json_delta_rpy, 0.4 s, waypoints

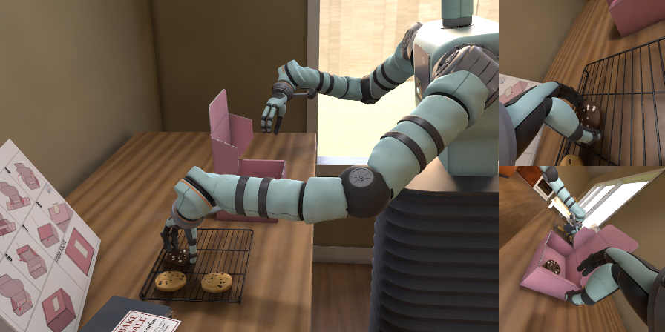R 466 -178 945, 14 34 -93, 35 86 37, 40, tips 13 13 105, 18 65 106, 3 66 105. L 608 316 830, 0 0 -100, -76 65 0, 54, tips 13 -6 104, 18 -72 106, 3 -73 105. Base. Camera 327 1194 1378, 14 -92 -37, -99 -14 -3

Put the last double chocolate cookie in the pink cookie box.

{"right": {"position": {"x": -0.2, "y": 0.0, "z": 0.1}, "rotation": {"roll": 0.1, "pitch": 0.0, "yaw": 0.0}, "grip": 0.50, "thumb": {"thumb_x": -0.8, "thumb_y": -0.3, "thumb_z": -0.4}, "index": {"index_x": -0.2, "index_y": 0.4, "index_z": 0.2}, "middle": {"middle_x": 0.0, "middle_y": -0.1, "middle_z": 0.0}}, "left": {"position": {"x": -0.1, "y": -0.1, "z": 0.3}, "grip": 0.46, "thumb": {"thumb_x": 0.9, "thumb_y": -15.4, "thumb_z": -1.0}, "index": {"index_x": -0.9, "index_y": 9.0, "index_z": -0.1}, "middle": {"middle_x": -0.1, "middle_y": 6.8, "middle_z": -0.1}}, "base": {"forward": 0.0, "left": 0.1, "turn_left": 0.0}}
